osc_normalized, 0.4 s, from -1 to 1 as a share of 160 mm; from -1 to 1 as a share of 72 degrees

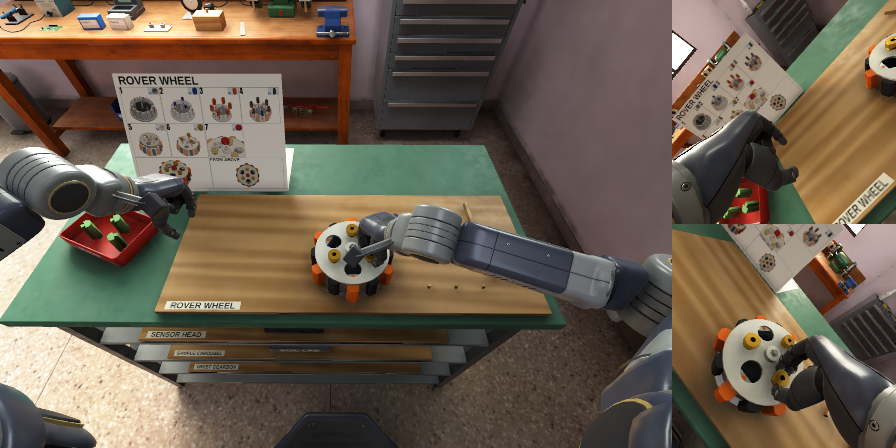R 452 -73 93, -1 0 -100, 93 36 -1, 20, tips 15 28 125, 24 63 125, 6 63 126, -10 41 58, -21 40 52. L 474 295 174, 0 0 -100, -96 26 0, 23, tips 15 -20 125, 15 -73 126, 7 -44 74, -10 -40 66, -21 -39 60. Base. Head 0 52. Camera 108 1 638, 61 0 -79, 0 -100 0

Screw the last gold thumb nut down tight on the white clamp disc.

[-0.005, 0.002, 0.005, -0.001, 0.001, -0.112, 0.93, 0.011, 0.106, -0.049, -0.010, -0.048, -0.019, 0.001, -0.047, -0.029, -0.005, 0.013, -0.008, 0.000, 0.000, 0.000, 0.000, 0.000, 0.000, 0.000, 0.000, 0.000, 0.52, 0.000, 0.000, 0.000, 0.000, 0.000, 0.000, 0.000, 0.000, 0.000, 0.000, 0.000, 0.000, 0.000, 0.000, 0.000, 0.000, 0.000, 0.000, 0.000, 0.000]
